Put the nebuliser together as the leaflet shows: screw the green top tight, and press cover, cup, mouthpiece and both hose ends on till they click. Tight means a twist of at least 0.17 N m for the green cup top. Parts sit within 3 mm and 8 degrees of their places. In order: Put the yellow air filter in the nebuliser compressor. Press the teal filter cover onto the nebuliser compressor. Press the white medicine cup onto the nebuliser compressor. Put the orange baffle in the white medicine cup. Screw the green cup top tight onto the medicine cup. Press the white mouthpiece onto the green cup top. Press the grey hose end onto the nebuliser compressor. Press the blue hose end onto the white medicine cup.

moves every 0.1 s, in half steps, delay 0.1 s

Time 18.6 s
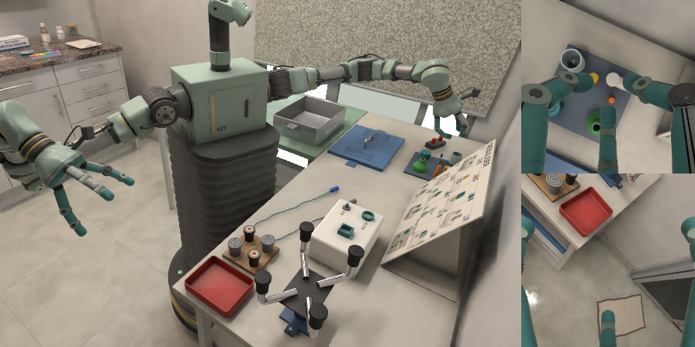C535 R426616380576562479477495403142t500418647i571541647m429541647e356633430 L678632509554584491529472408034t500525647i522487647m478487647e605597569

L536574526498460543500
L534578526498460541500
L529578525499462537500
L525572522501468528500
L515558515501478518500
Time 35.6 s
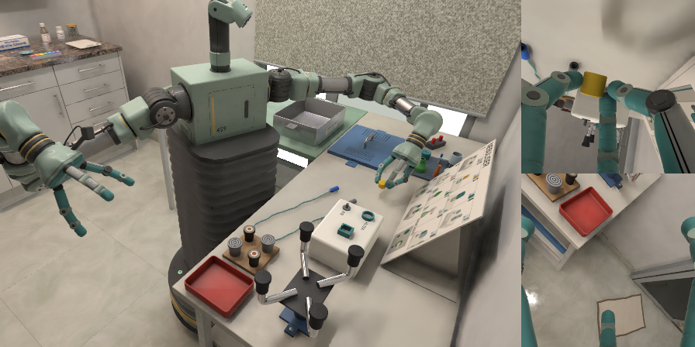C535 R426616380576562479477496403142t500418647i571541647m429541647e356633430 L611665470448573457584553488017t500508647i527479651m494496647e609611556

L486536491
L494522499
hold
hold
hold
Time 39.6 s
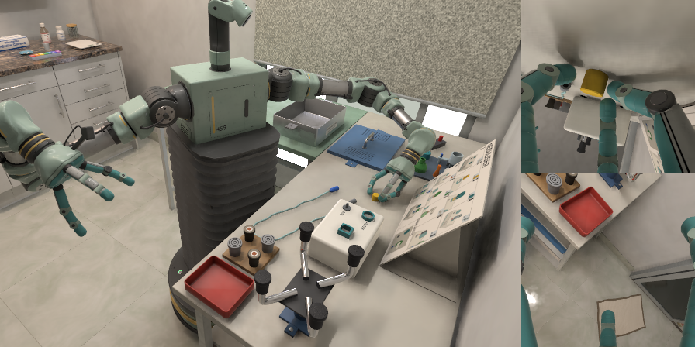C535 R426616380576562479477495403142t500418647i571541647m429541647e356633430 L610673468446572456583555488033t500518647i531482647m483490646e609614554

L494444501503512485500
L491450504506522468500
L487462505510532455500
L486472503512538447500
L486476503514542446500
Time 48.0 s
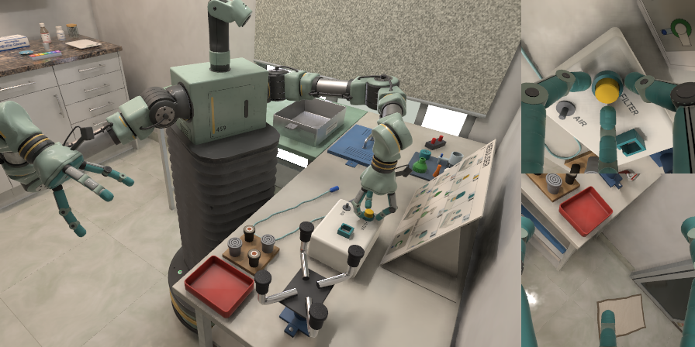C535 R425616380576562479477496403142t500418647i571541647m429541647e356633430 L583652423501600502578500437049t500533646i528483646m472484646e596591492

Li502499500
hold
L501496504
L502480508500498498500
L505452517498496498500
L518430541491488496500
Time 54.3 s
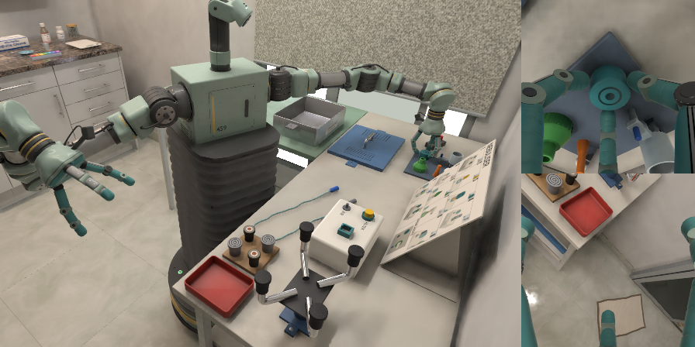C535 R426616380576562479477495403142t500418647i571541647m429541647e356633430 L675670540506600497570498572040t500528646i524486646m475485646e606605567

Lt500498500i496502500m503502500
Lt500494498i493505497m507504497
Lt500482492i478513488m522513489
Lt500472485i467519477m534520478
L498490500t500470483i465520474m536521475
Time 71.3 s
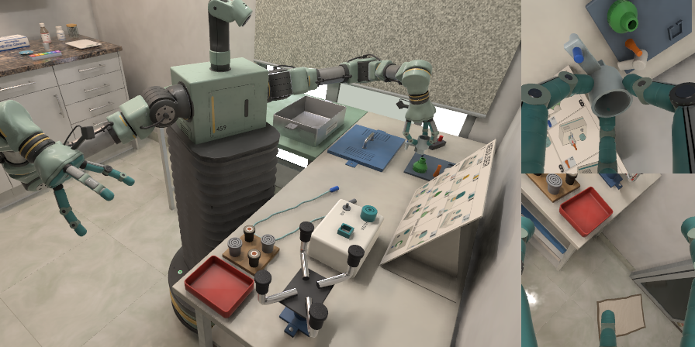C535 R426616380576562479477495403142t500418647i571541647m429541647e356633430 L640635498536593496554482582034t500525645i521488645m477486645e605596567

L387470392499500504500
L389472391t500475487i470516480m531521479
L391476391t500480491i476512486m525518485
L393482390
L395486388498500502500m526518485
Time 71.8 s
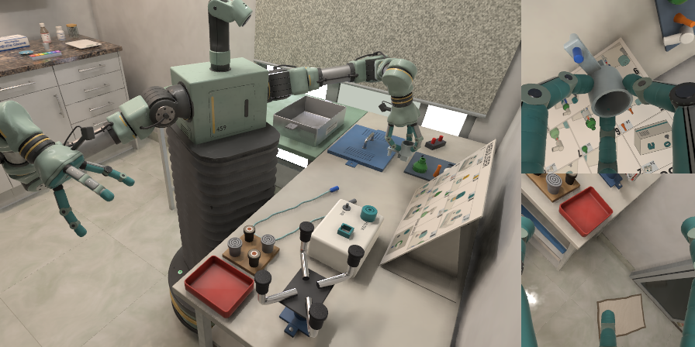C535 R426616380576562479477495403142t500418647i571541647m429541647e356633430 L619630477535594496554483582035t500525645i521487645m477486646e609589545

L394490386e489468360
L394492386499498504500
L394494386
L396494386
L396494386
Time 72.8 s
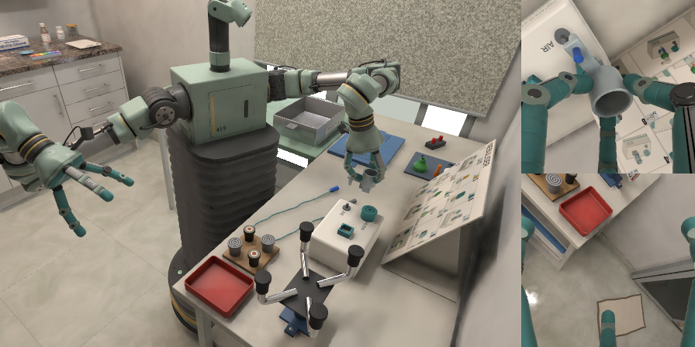C535 R425616380576562479477496403142t500418647i571541647m429541647e356633430 L575628428532595497554485583035t500525646i521487645m477486646e591581488

L426538394t500479490i475513485m527518483
L446550411t500476488i472515482m531520480
L468548441t500473486i468517479m534522477
L486538470t500471484i467518476m536523474
L496522491
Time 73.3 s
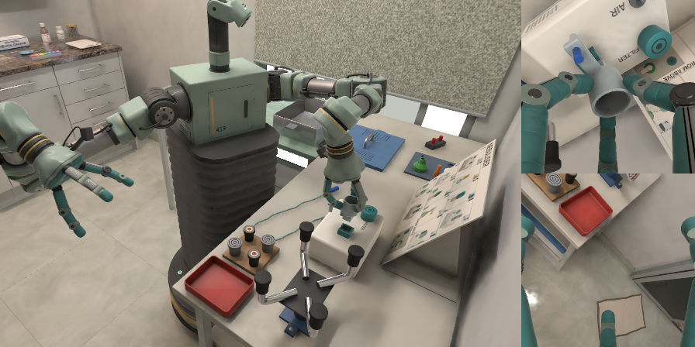C535 R425616380576562479477496403142t500418647i571541647m429541647e356633430 L562637409532595497554485583035t500525646i520487645m477486646e579587472

hold
hold
hold
hold
hold
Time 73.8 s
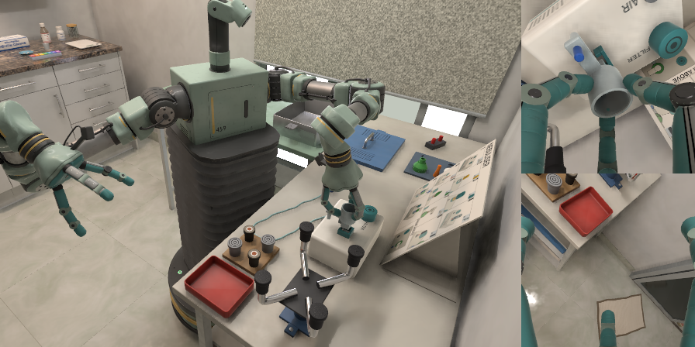C535 R425616380576562479477496403142t500418647i571541647m429541647e356633430 L562639408532595496554485583035t500525646i521488645m477485646e579588471

hold
L503498507
hold
hold
hold
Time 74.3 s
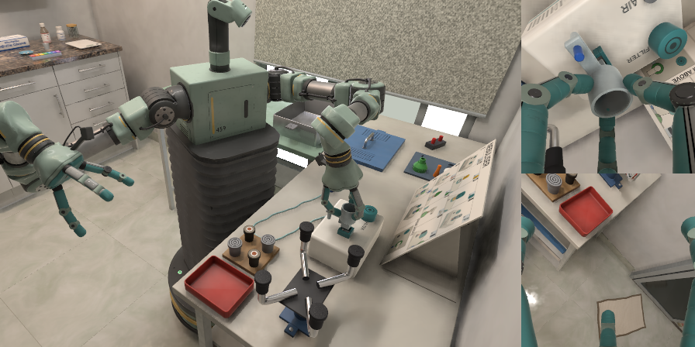C535 R425616380576562479477496403142t500418647i571541647m429541647e356633430 L562639408532595496554486583035t500525646i521488645m477485646e579589472

hold
L502498502500500502500
L504498499500498502500
L506502499
L504504499500498502500
L502508502
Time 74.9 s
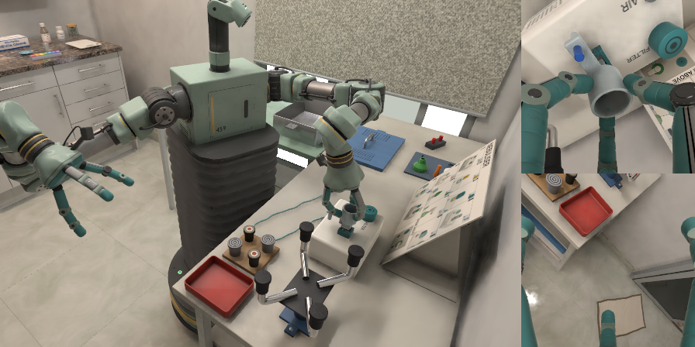C535 R425616380576562479477496403142t500418647i571541647m429541647e356633430 L563640408531595497553486583035t500525646i521488645m477485646e579589472

L500510502i466518477m535525474
L501512504
L501514504
L501518504
L501520504
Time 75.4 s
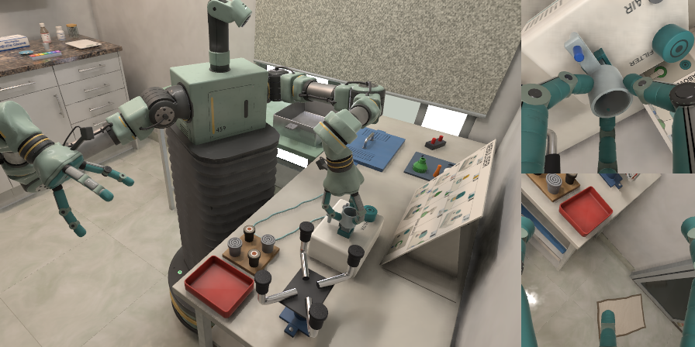C535 R425616380576562479477496403142t500418647i571541647m429541647e356633430 L563643408530595497553486583035t500525646i521487645m477485646e579591471

L501522504
L500520502
L500520502
L501526504
L503528504
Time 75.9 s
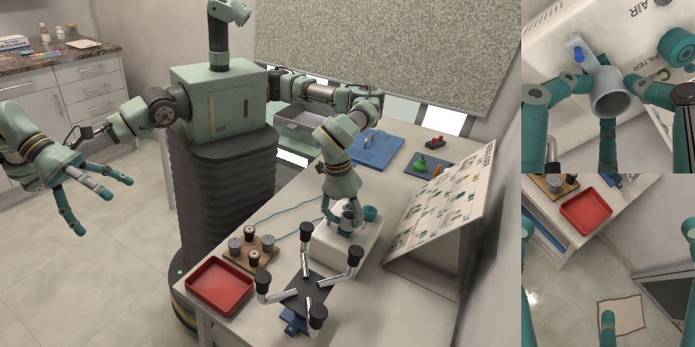C535 R425616380576562479477495403142t500418647i571541647m429541647e356633430 L563645408531595496553486584035t500525646i520488645m476486646e580593471

Li468519476m537521475
L505524503
L505522503
L505514503
L505504503
L505494503
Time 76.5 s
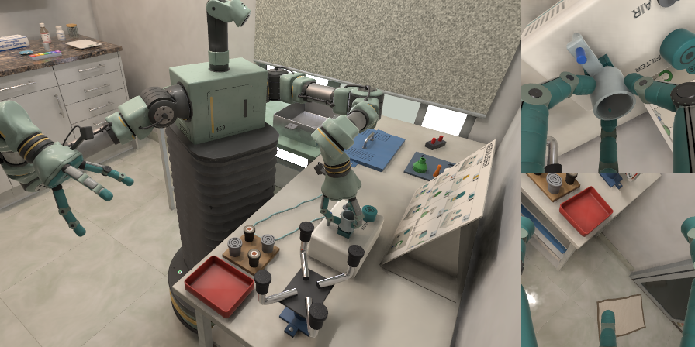C535 R425616380576562479477495403142t500418647i571541647m429541647e356633430 L562646407530595496553487584035t500526646i519489644m476486646e580594471

L505488503
L503486504
hold
L503488504
hold
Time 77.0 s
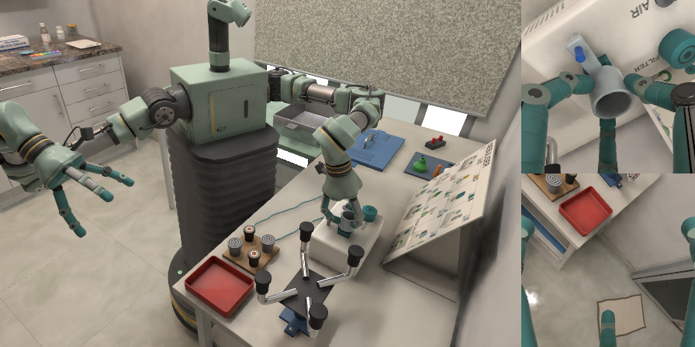C535 R425616380576562479477496403142t500418647i571541647m429541647e356633430 L563645407530595497553486584035t500526646i520488644m476486646e580593471

hold
Lt500484493i482511490m520513490
Lt500501500i499500500m501500500
Lt500502500i501499500m499500500
Lt500503500i502499500m498499500
Lt500503500i502499500m497499500
Lt500505500i505498500m495498500
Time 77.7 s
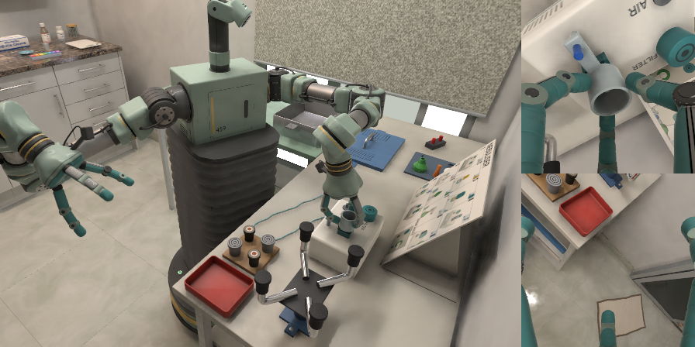C535 R425616380576562479477496403142t500418647i571541647m429541647e356633430 L563644408530595497553486584042t500529646i524486646m474484646e580592471

Lt500505500i506497500m496499500
Li505497501
Lt500502501
hold
hold
L501496504
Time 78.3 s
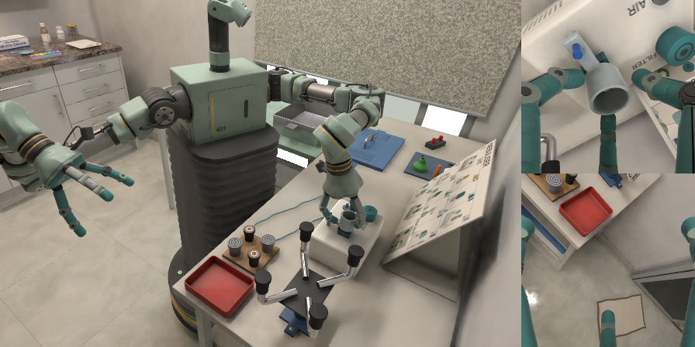C535 R425616380576562479477496403142t500418647i571541647m429541647e356633430 L563644407530595497553486584053t500535647i530483646m470483646e580592471

L501480504
L501454506
L511430526492496502500i501500500
L526418562479490506500
L552428598469482506500
L574450620466476503500
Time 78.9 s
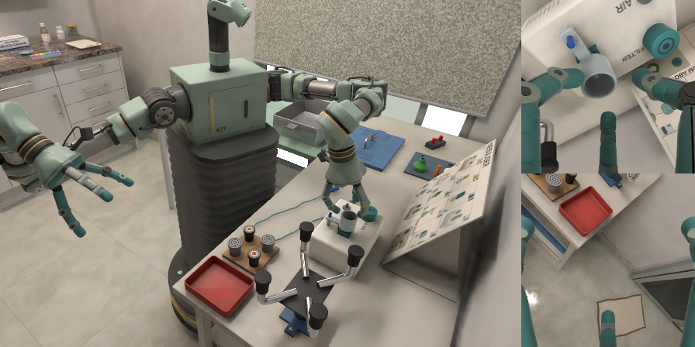C535 R425616380576562479477496403142t500418647i571541647m429541647e356633430 L565633412529595491551492586053t500535647i530483647m470483646e587586481

L590474627469472500500
L596492626473470497500
L599502623476468494500
L599506623478468494500
L601508623478468494500
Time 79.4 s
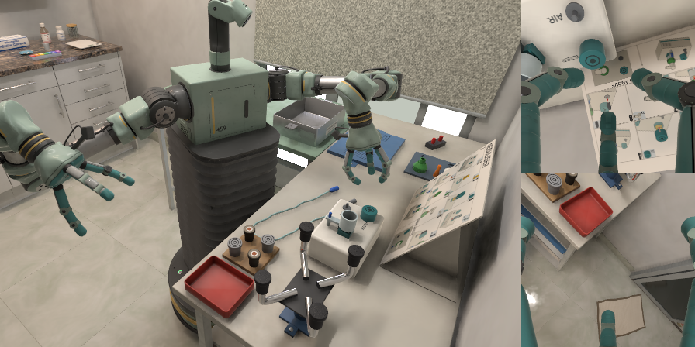C535 R425616380576562479477496403142t500418647i571541647m429541647e356633430 L585629437534591477532512594054t500535647i530483647m470483646e605591511

L602508625478468494500
L603506623478468494500
L603506623480470494500
L603508623480468494500
L603512621483468497500
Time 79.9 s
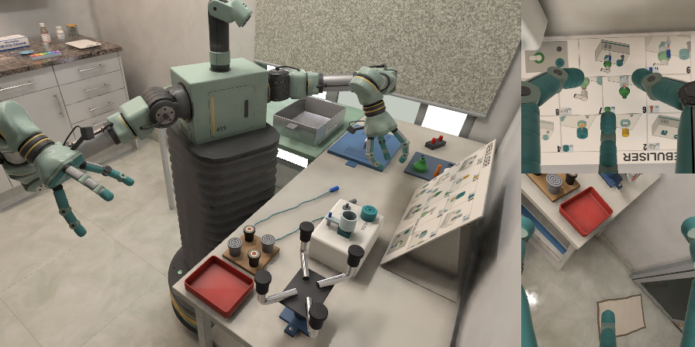C535 R425616380576562479477496403142t500418647i571541647m429541647e356633430 L606631462543586472512526596054t500535647i530483647m470483646e610599544

L604518618488468500500
L604526616495468507500
L606532614500466512500
L605538612506466519500
L606542608509466523500
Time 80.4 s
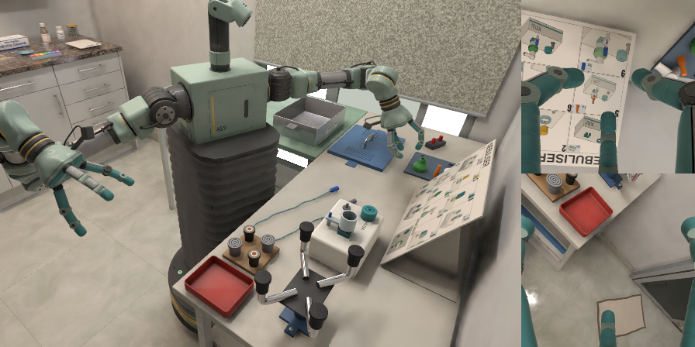C535 R425616380576562479477495403142t500418647i571541647m429541647e356633430 L629636486546586478488531594054t500535647i530483647m470483646e605604569

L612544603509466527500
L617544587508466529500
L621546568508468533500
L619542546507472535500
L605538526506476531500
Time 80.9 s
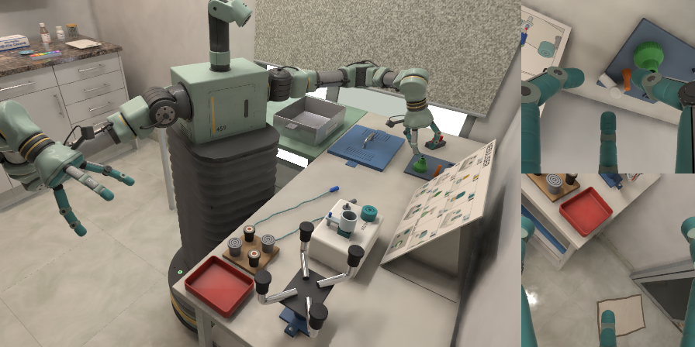C535 R426616380576562479477495403142t500418647i571541647m429541647e356633430 L653646505530595492460520590054t500535647i530483647m470483646e605605570

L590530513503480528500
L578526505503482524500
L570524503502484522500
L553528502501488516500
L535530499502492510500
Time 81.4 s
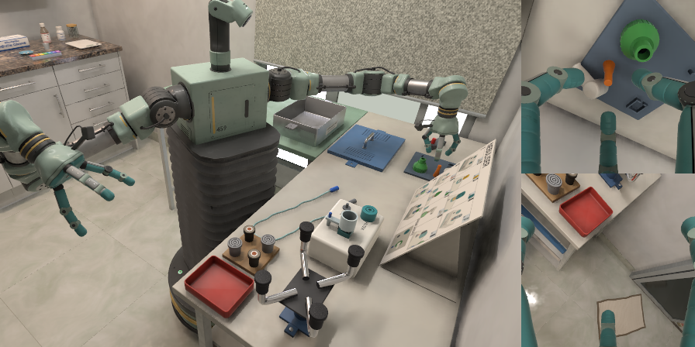C535 R426616380576562479477495403142t500418647i571541647m429541647e356633430 L671653508510599498445508583054t500535647i530483647m470483646e610605550

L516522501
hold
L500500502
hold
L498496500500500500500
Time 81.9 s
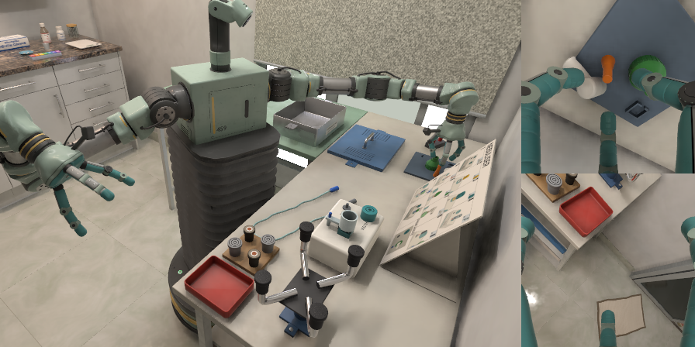C535 R426616380576562479477495403142t500418647i571541647m429541647e356633430 L674657508507600499443505582054t500535647i530483647m470483646e610606546

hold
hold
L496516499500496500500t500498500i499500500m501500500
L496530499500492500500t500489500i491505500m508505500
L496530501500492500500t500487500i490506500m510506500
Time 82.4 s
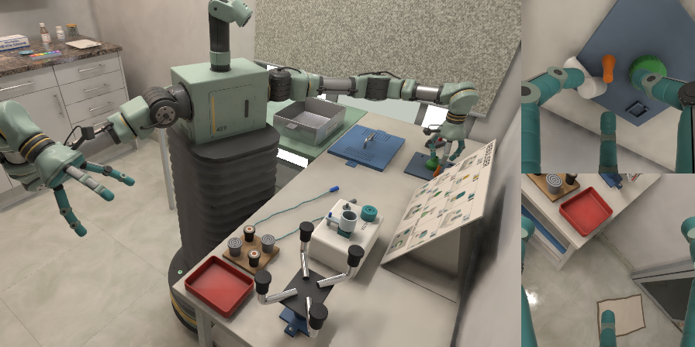C535 R426616380576562479477495403142t500418647i571541647m429541647e356633430 L674658507507600499442505581052t500533647i530483647m470483646e610607545

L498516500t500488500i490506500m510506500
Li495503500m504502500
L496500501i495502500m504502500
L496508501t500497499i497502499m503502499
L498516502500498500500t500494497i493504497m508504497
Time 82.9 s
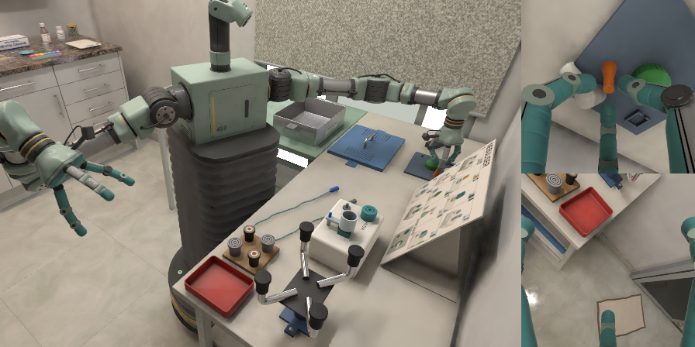C535 R426616380576562479477495403142t500418647i571541647m429541647e356633430 L674662507507600499440505580026t500519647i518489647m481489647e610609546

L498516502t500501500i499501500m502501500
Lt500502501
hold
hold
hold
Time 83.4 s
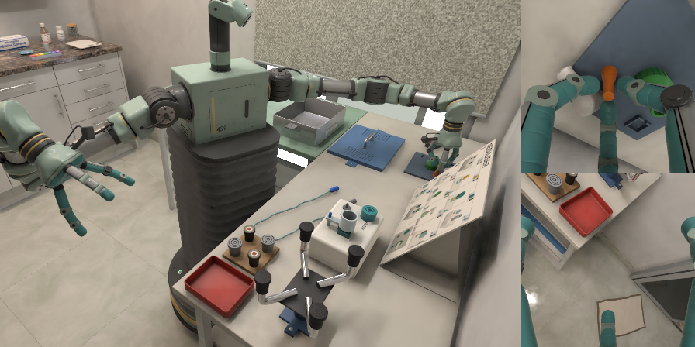C535 R426616380576562479477495403142t500418647i571541647m429541647e356633430 L674664507507600499439505579022t500519647i516491646m484491646e610610546

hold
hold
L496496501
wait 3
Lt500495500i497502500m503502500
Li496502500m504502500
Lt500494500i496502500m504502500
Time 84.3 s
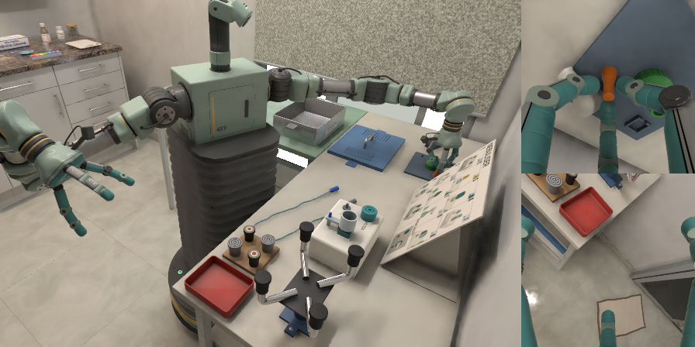C535 R426616380576562479477495403142t500418647i571541647m429541647e356633430 L673664507507600499439505579016t500515647i515492647m486492646e610610546

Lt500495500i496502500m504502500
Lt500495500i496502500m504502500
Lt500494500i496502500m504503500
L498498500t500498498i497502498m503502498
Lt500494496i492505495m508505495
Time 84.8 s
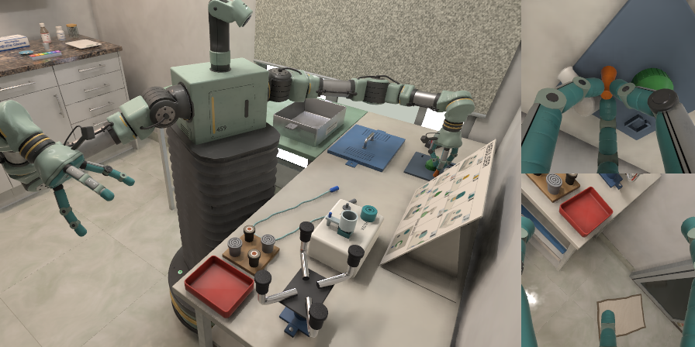C535 R426616380576562479477495403142t500418647i571541647m429541647e356633430 L673664507507600499439505579008t500510648i511493647m489493647e610610546

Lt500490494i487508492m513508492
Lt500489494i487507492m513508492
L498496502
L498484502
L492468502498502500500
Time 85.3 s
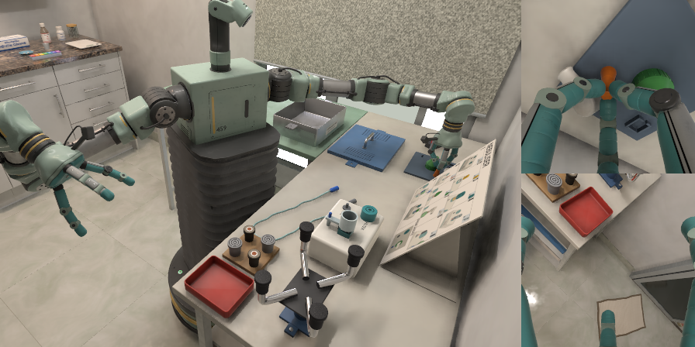C535 R426616380576562479477495403142t500418647i571541647m429541647e356633430 L673663507507600499439505579006t500510646i510494646m489494646e610610546

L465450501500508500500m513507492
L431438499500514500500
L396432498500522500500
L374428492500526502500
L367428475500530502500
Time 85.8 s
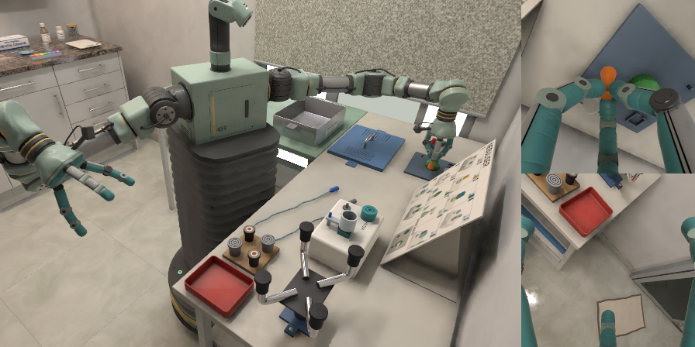C535 R426616380576562479477495403142t500418647i571541647m429541647e356633430 L657651506507600498449505586006t500510646i510494646m490494646e608606559

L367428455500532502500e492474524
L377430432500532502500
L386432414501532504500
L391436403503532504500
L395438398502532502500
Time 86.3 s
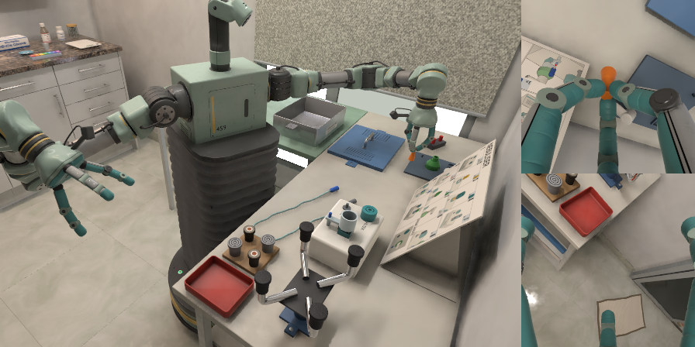C535 R426616380576562479477495403142t500418647i571541647m429541647e356633430 L634638492506600497468504595006t500510646i510494646m490494646e608601557

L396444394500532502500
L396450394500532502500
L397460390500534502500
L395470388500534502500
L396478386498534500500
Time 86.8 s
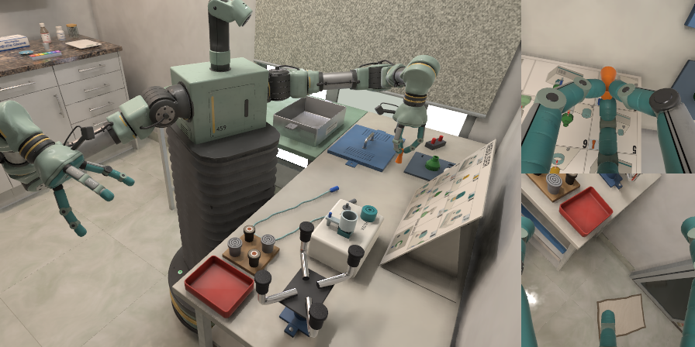C535 R426616380576562479477495403142t500418647i571541647m429541647e356633430 L610628467504600497494503600006t500510646i510494646m490494646e610595537

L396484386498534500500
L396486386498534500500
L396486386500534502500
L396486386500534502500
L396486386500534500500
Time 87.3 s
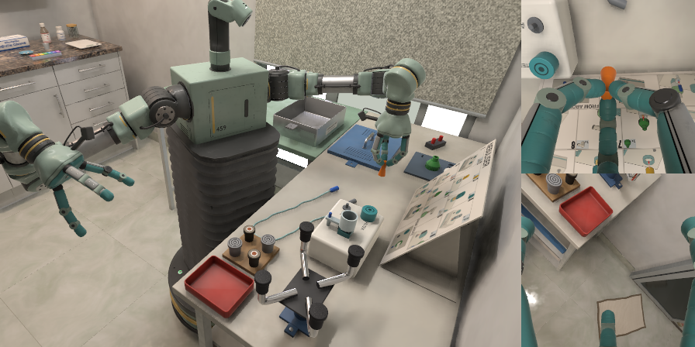C535 R425616380576562479477496403142t500418647i571541647m429541647e356633430 L591626445503600497516503599006t500510646i510494646m490494646e605592511

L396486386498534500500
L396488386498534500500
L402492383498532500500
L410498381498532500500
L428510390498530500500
